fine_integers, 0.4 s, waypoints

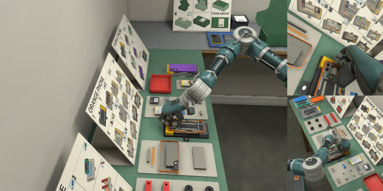R 575 -47 24, 0 -3 -100, 100 9 0, 5, tips 17 31 107, 19 58 108, 7 45 63, -10 42 56, -22 42 51. Base. Camera 379 825 833, 27 -76 -59, -94 -33 -2
57458,-4712,2356,21096,23002,-365,530,1726,3105,10708,1869,5803,10812,673,4467,6313,-972,4186,5601,-2183,4208,5087,0,0,0

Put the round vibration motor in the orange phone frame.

57466,-4730,2862,21095,23001,-363,503,1725,3211,10709,1817,6049,10815,673,4317,6863,-972,4036,6001,-2133,4058,5387,-31,38,1
